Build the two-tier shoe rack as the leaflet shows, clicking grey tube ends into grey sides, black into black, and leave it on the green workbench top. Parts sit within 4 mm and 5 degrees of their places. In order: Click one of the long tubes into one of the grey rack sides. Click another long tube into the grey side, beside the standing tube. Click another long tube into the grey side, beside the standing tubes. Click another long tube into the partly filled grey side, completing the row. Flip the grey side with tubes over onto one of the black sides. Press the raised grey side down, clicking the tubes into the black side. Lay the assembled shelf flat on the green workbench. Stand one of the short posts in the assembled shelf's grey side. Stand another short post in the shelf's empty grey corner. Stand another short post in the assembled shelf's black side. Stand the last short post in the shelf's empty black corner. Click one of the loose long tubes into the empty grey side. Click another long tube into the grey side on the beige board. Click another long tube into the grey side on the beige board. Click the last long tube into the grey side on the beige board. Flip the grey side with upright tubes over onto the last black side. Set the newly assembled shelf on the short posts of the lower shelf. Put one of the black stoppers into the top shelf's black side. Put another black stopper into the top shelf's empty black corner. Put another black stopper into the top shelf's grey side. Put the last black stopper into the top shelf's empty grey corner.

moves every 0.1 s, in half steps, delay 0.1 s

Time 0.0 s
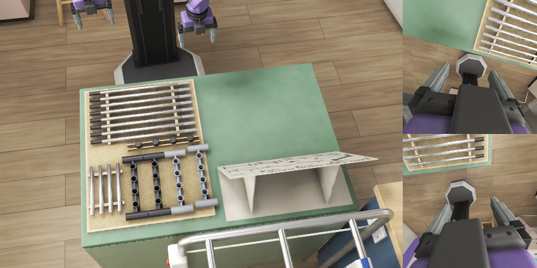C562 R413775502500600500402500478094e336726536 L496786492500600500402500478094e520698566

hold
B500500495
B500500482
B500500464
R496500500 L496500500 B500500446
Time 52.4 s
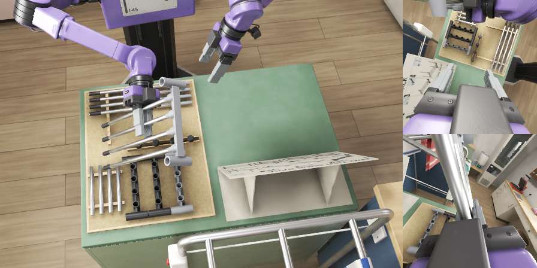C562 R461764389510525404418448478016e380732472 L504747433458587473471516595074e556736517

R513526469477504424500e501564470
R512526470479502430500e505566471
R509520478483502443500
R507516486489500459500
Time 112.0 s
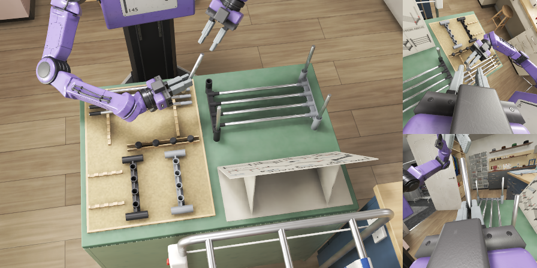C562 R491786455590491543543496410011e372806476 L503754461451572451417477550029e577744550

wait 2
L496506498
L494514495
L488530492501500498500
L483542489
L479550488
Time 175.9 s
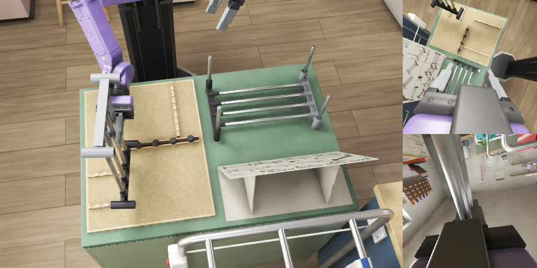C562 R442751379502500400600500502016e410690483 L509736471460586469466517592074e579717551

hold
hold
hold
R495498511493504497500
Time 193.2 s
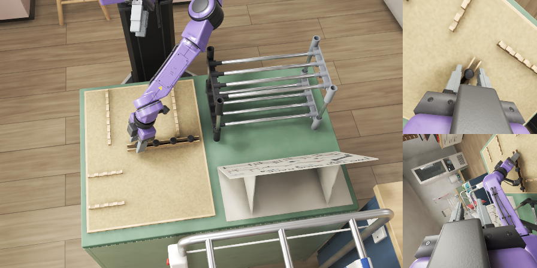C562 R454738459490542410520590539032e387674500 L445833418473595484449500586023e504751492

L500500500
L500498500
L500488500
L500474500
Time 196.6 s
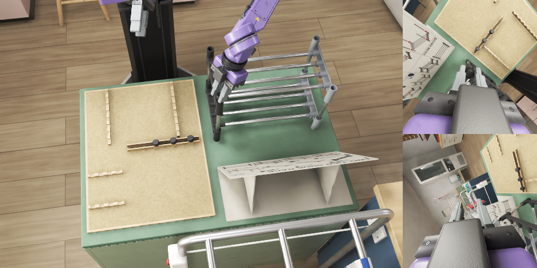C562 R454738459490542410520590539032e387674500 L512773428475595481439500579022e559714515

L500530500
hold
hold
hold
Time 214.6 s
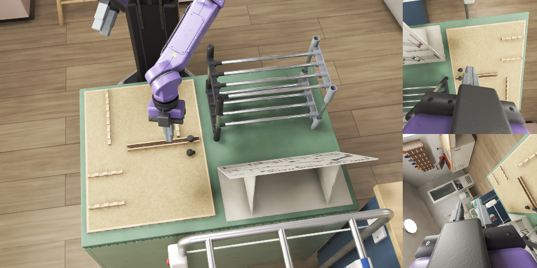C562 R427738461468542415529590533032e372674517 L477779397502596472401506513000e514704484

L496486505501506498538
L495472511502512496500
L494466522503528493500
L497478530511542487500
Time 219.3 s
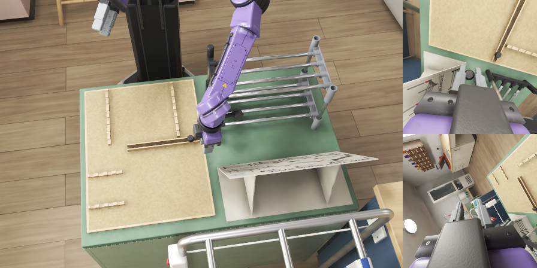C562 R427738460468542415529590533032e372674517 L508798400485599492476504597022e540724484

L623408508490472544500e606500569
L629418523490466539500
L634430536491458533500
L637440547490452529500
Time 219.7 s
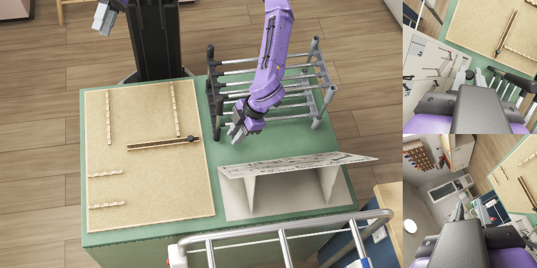C562 R427738460468542415529590533032e372674517 L529782402462591481459502591022e559724498

L639448557490448524500
L641454562488446521500
L640460568487444518500
L641464571486442515500
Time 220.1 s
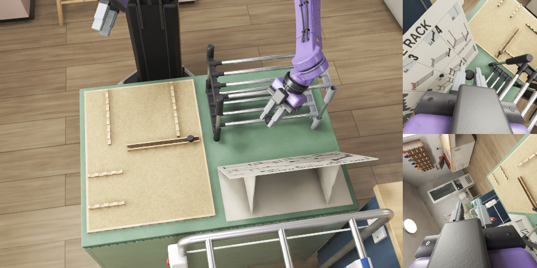C562 R427738460468542415529590533032e372674517 L553773411459583462433500574022e573726519

L641470575485442513500
L641472575484440510500
L642476578483440507500
L638478578481440506500e506584603
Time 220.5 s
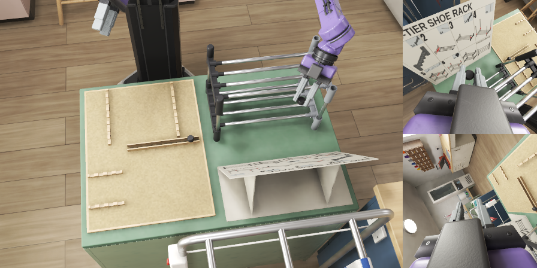C562 R427738461468542415529590533032e372674517 L578768425469575441411500546022e580739541

L623490571484448506500
L603504559488456503500
L568516538491472500500
L537522520496484500500
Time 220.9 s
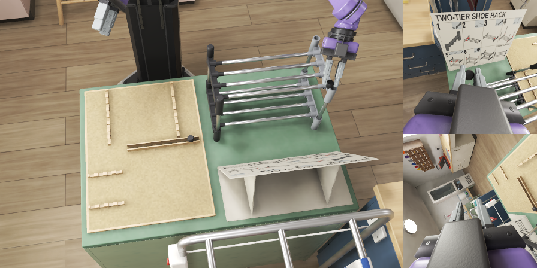C562 R427738461468542415529590533032e372674517 L598766437487568428402500518022e579749554

L513516506
hold
hold
L500500500
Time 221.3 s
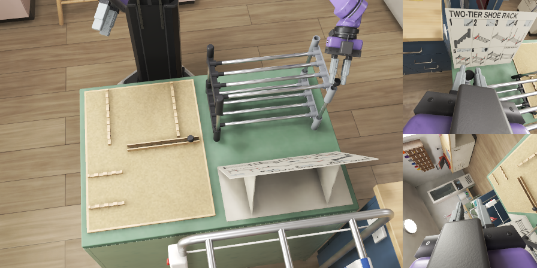C562 R427738460468542415529590533032e372674517 L601769438490567426401500513022e579751556

hold
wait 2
L499508502
L501516503
L500528504
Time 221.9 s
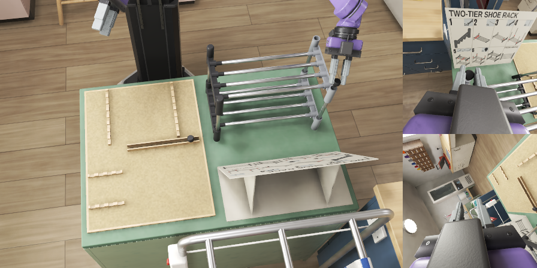C562 R427738461468542415529590533032e372674517 L601770438490567426401500513022e578751556

L501532503
L499534502
L500530500
L500520500
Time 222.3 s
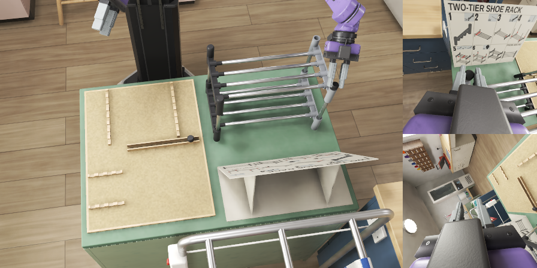C562 R427738461468542415529590533032e372674517 L601775439490566426401500513022e578752557

hold
hold
hold
hold
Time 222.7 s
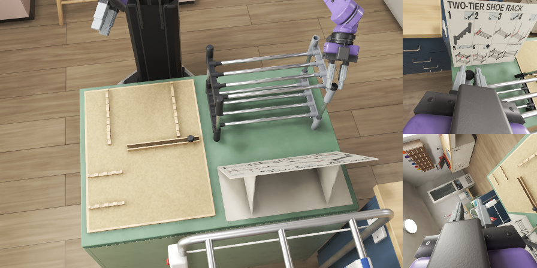C562 R427738461468542415529590533032e372674517 L601776439490566426401500514023e578752557

hold
hold
L501500498500500500500
hold
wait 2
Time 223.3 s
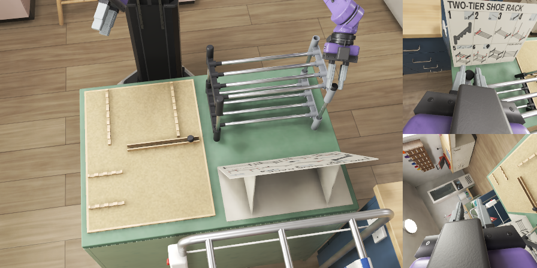C562 R427738461468542415529590533032e372674517 L601776439490566426401500514022e578752557

hold
L500500500500500500516
hold
hold
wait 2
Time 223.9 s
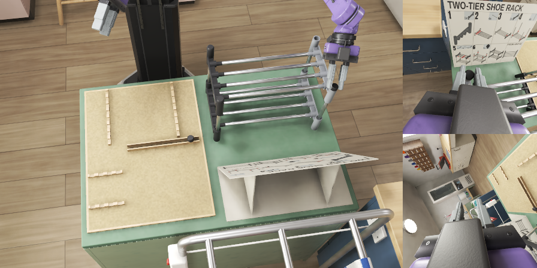C562 R427738461468542415529590533032e372674517 L601776439490566426401500514038e578752557

hold
hold
L497494501
L497484501500498500500
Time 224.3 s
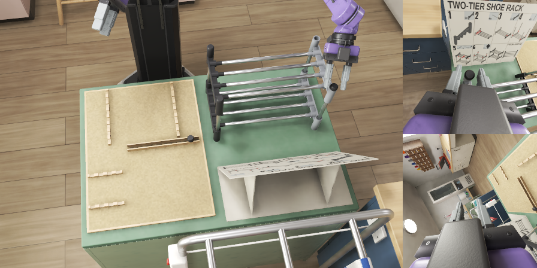C562 R427738461468542415529590533032e372674517 L601776439490566426401500514038e578752557

L486468497501496498500
L467452495503494499500
L433446487503488499500
L400448482503482499500
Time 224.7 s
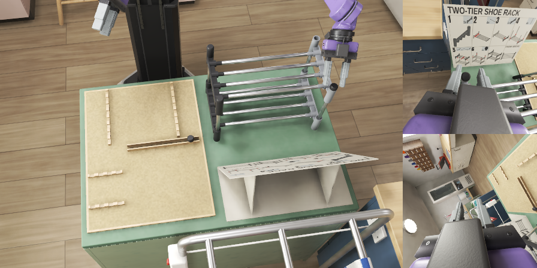C562 R428738461468542415529590533032e372674517 L597769438493567426401500510038e578751557

L372458476504478497500
L354462471504476497500
L348468470504474497500
L345472471504474497500
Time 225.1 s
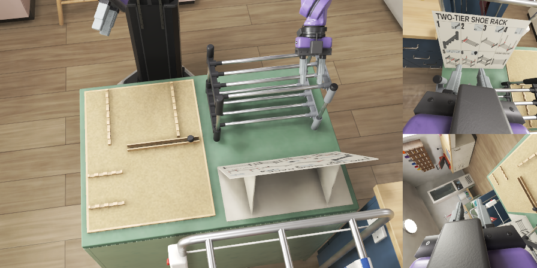C562 R427738461468542415529590533032e372674517 L573762433504569427400502496038e579746554

L345474471504474500500
L344478473504472500500
L344480473506472501500
L342484472506472501500
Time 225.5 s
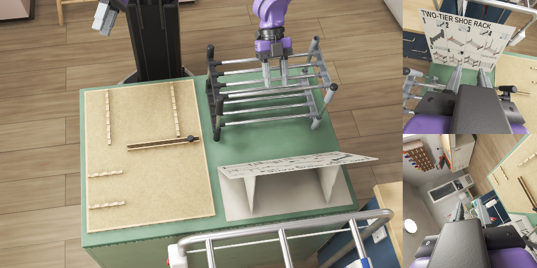C562 R427738461468542415529590533032e372674517 L547758428516571431402503480038e579735537

L342490472505472503500
L341498474507472503500
L345512476508472506500
L346526479512472508500
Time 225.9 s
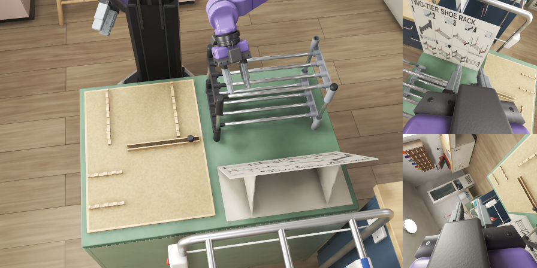C562 R427738461468542415529590533032e372674517 L520757423526574438407503464038e568718513

L355550483514472511500e383446383
L365572485518474513500e383472397
L388602492521478517500e403506415
L416626499524482519500e426530433
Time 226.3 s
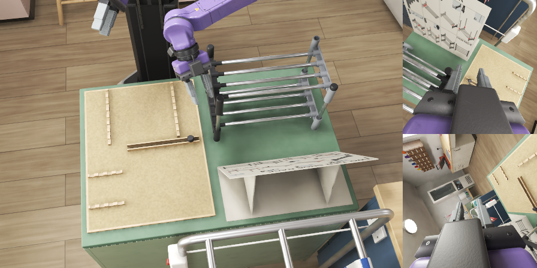C562 R427738461468542415529590533032e372674517 L496769420531581450414502450038e548711493

L448646506527488522500e459554451
L475658510527492522500e484570465
L497664514528496520500e501582476
L512664517526498519500e510584485
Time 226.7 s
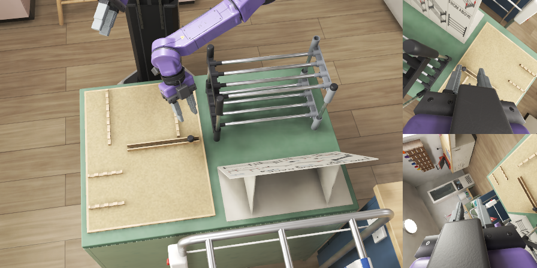C562 R427738461468542415529590533032e372674517 L489794421524591466417501444038e542721486

L517652515523500516500e512576493
L516636512518502513500e505568494
L512606508e502552496
L506576505e501540498
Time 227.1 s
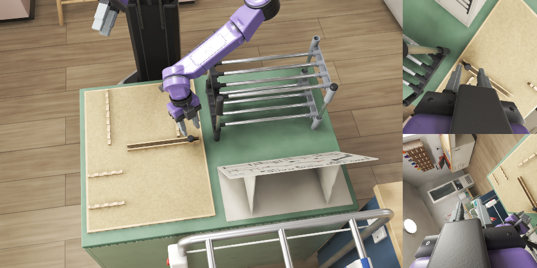C562 R427738460468542415529590533032e372674517 L491819423516596478417501444038e543733484

L504542502501500503500
L502520501
hold
hold
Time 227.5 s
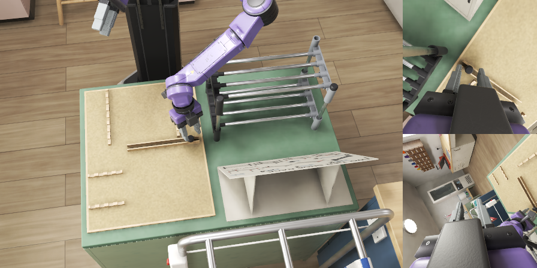C562 R427738461468542415529590533032e372674517 L492824424515596478417500444038e542736484

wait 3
L500508500
L500516500
L500532500
L500540500498500499500
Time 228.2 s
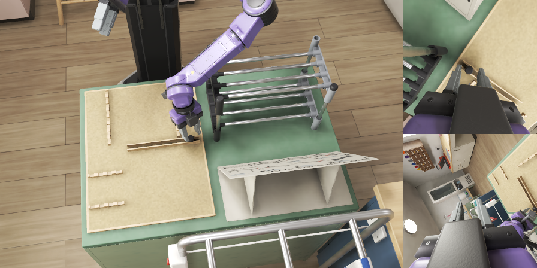C562 R427738461468542415529590533032e372674517 L492826424515596478417500444038e542737483

L501540498
L499530497
L500516500
L500506500499502502462
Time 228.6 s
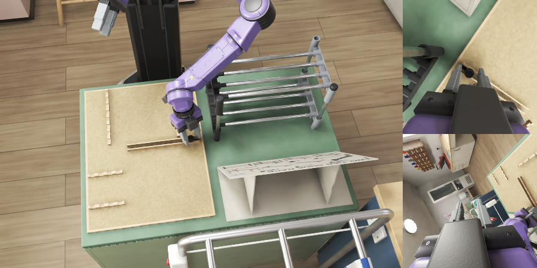C562 R427738460468542415529590533032e372674517 L492832423516596477417500444038e540740483

hold
hold
L500500500500500500500
L500498500
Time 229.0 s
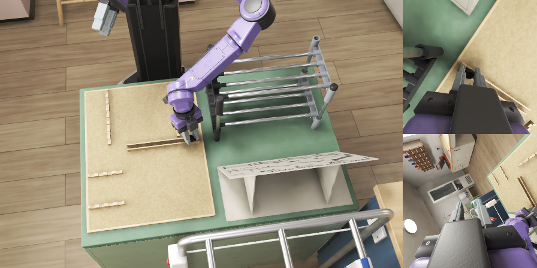C562 R427738461468542415529590533032e372674517 L492833423515596477417500445022e541740483

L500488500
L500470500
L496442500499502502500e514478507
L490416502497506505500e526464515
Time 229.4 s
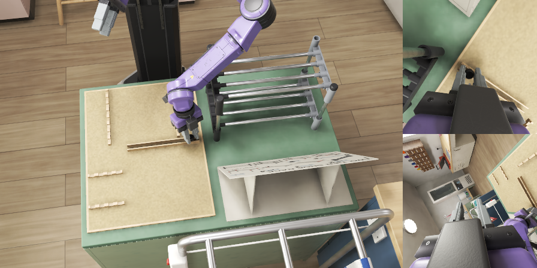C562 R427738460468542415529590533032e372674517 L492828423515596477417499445022e542738483

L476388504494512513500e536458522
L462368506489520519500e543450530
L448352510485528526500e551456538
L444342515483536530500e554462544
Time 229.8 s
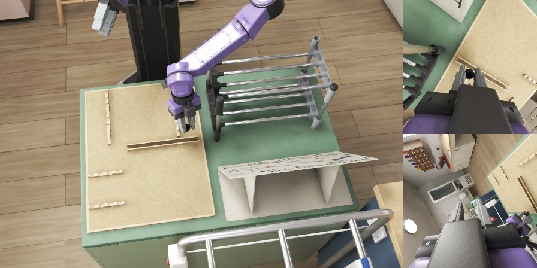C562 R427738460468542415529590533032e372674517 L486807424503595470412488454023e549730488

L450336520482540532500e561466554
L465336527481540531500e563470562
L488340539482538529500e571478574
L516350550481536524500e573490584
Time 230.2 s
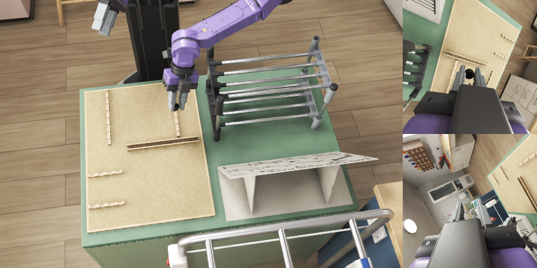C562 R427738460468542415529590533032e372674517 L479779428478590461408468478022e559725498

L553370561485532517500e576502599
L584394570489526508500e576514613
L614422576493518501500
L631446577498514495500
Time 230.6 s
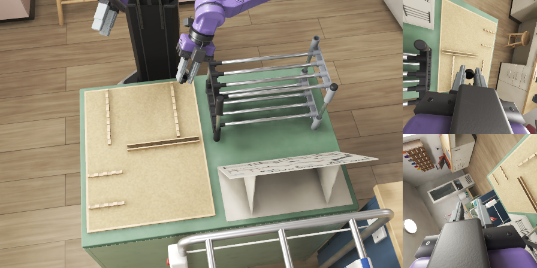C562 R427738461468542415529590533032e372674517 L491759440465584459408460496022e573726517

L645468577501510489500
L652482576503506486500
L657494574505502485500
L658504572507500481500
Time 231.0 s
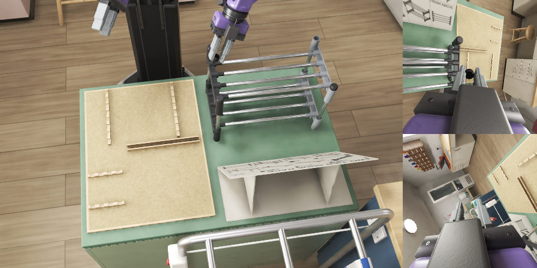C562 R427738461468542415529590533032e372674517 L517755453469586459406466500022e580735540

L660510573510500480500e503552604
L661514571508500479500e494546595
L662516570508498479500
L664520571509496478500
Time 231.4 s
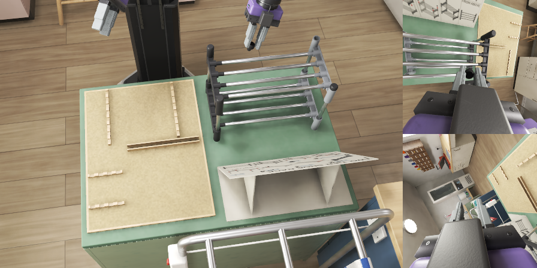C562 R427738461468542415529590533032e372674517 L544756466478590463403476499022e579744557

L664522571510496478500
L664526571510494478500
L662526570510494478500
L660528569511494477500
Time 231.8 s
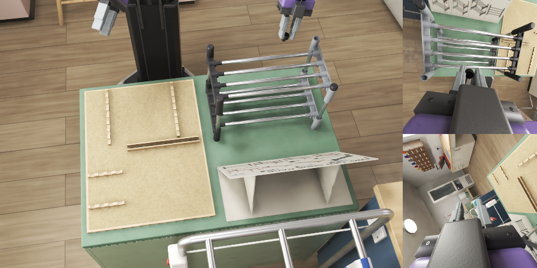C562 R427738461468542415529590533032e372674517 L571760478490594467401488495022e576750569

L644534561512496479500
L620540551511496483500
L579540534e489526514
L544536519503498493500
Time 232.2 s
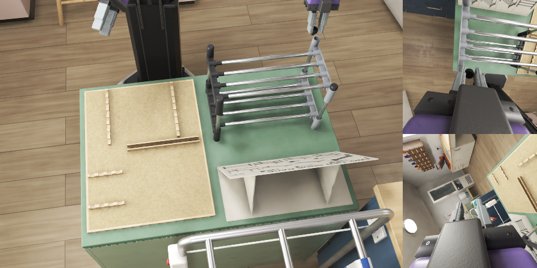C562 R427738461468542415529590533032e372674517 L593766487500596472400498493022e573753574

L519524507
L505512503
hold
hold
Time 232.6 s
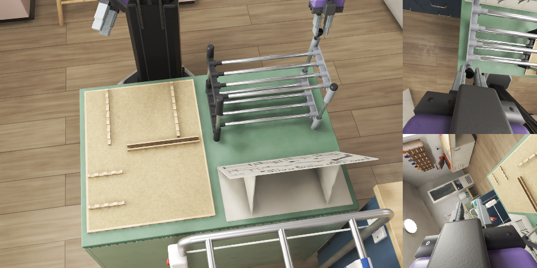C562 R427738461468542415529590533032e372674517 L595769488502596473400500493022e573755575

hold
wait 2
L501508498
L499516497
L499526497
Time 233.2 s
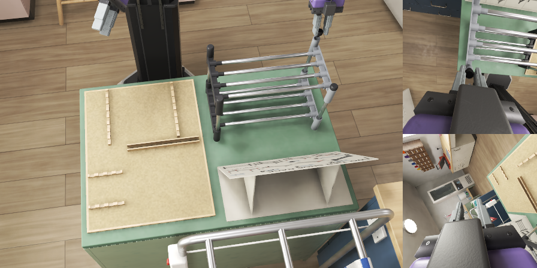C562 R427738461468542415529590533032e372674517 L595771488502596473400500493022e573755575

L498530499
L500530500
L500526500
L500518500
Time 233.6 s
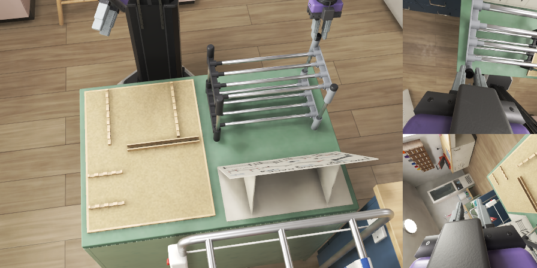C562 R427738461468542415529590533032e372674517 L595776488502596473400500493022e571758576

hold
hold
L500506500
hold
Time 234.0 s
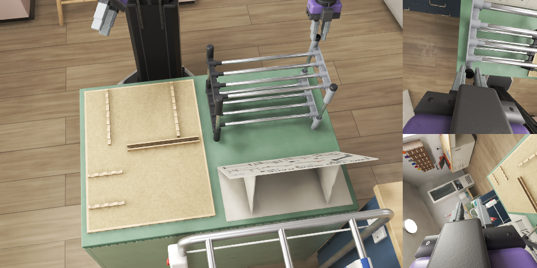C562 R427738461468542415529590533032e372674517 L595776488502596472400500493022e571758576

L503502499500500500500
hold
hold
L500502500
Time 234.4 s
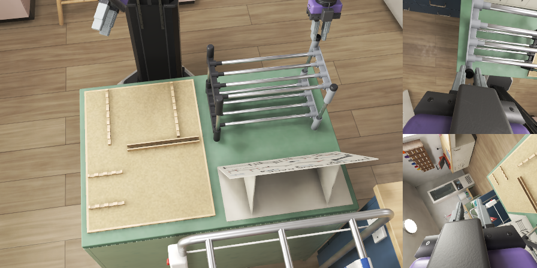C562 R427738461468542415529590533032e372674517 L595776488502596472400500493022e571758576

hold
L500500500
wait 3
L500500500500500500516
hold
hold
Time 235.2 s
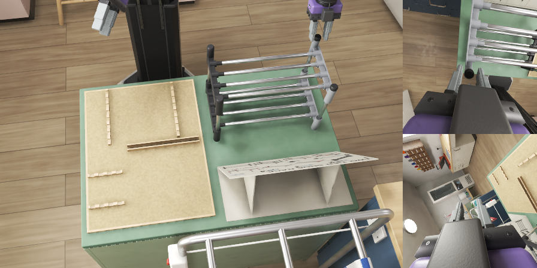C562 R427738461468542415529590533032e372674517 L595776488502596472400500493038e571758576

hold
hold
L499492502
L499480502
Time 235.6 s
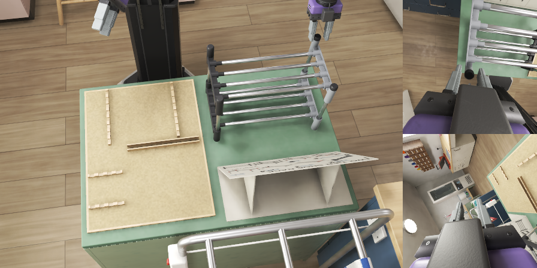C562 R427738461468542415529590533032e372674517 L595776488502596472400500493038e571758576

L499452502
L500426500500500500540
L501402498500500500540
L503394499500500500540
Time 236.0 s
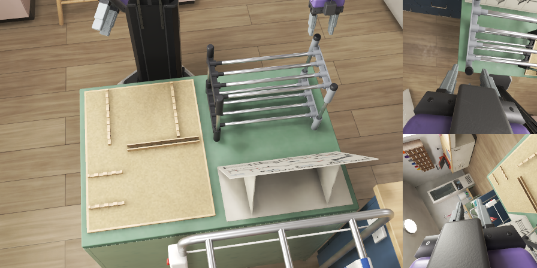C562 R427738461468542415529590533032e372674517 L595765488502596472400500493079e574752574

L501408498500500500515
L501432498
L501462498
hold
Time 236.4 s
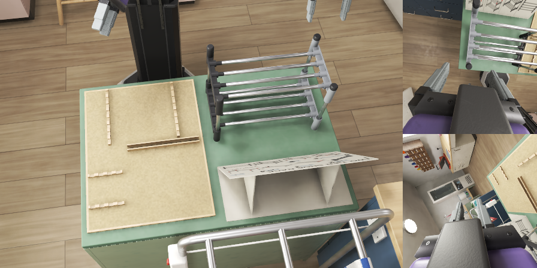C562 R427738461468542415529590533032e372674517 L595752488502596472400500493094e576746570

hold
hold
hold
hold
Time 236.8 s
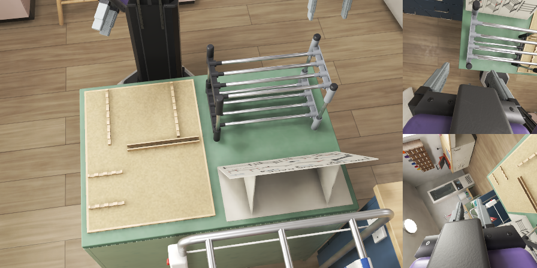C562 R427738461468542415529590533032e372674517 L596751488502596472400500493094e576745570

hold
hold
hold
hold
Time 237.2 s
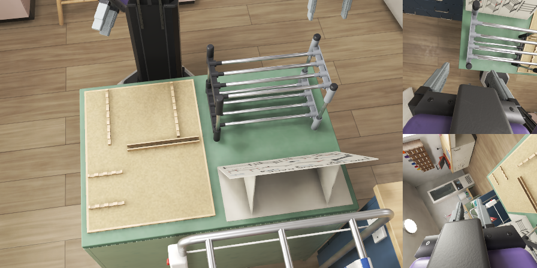C562 R427738461468542415529590533032e372674517 L596751488502596472400500493094e576745570

done
